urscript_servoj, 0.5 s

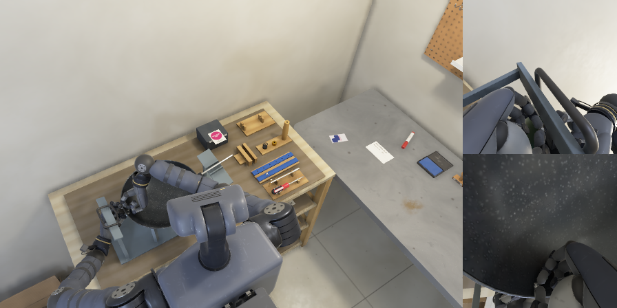R joints 52 -1 -45 66 63 -94 163, 550 119 180, 11 86 -50, -50 -38 -78, 0, tips 16 35 106, 19 53 107, 7 44 67, -10 41 60, -22 40 54. L joints 44 36 -90 60 47 66 112, 557 117 177, -4 -94 35, -99 -1 -14, 0, tips 17 -37 105, 19 -55 108, 7 -44 65, -10 -43 57, -22 -41 52. Torso joints 773. Base. Camera -294 184 1478, 52 -34 -78, -52 -85 2
servoj([0.8995, -0.0243, -0.7903, 1.1496, 1.0990, -1.6407, 2.8489]) # right
rq_move(255) # right
set_thumb([0.016, 0.035, 0.106]) # right
set_index([0.019, 0.053, 0.107]) # right
set_middle([0.007, 0.044, 0.067]) # right
set_ring([-0.010, 0.041, 0.060]) # right
set_little([-0.022, 0.040, 0.054]) # right
servoj([0.7627, 0.6230, -1.5724, 1.0437, 0.8136, 1.1440, 1.9579]) # left
rq_move(255) # left
set_thumb([0.017, -0.037, 0.105]) # left
set_index([0.019, -0.055, 0.108]) # left
set_middle([0.007, -0.044, 0.065]) # left
set_ring([-0.010, -0.043, 0.057]) # left
set_little([-0.022, -0.041, 0.052]) # left
set_torso([0.773])
set_base([0.000, 0.000, 0.0000])

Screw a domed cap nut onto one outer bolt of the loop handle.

servoj([0.8642, 0.1082, -0.9844, 1.4464, 0.8489, -1.4375, 2.6236]) # right
set_thumb([0.016, 0.034, 0.106]) # right
set_index([0.019, 0.055, 0.107]) # right
set_middle([0.006, 0.044, 0.067]) # right
set_little([-0.022, 0.040, 0.055]) # right
servoj([0.7614, 0.6230, -1.5721, 1.0469, 0.8138, 1.1417, 1.9542]) # left
set_thumb([0.019, -0.039, 0.104]) # left
set_index([0.020, -0.051, 0.105]) # left
set_little([-0.022, -0.041, 0.053]) # left
set_torso([0.774])
set_base([0.000, 0.000, 0.0004])
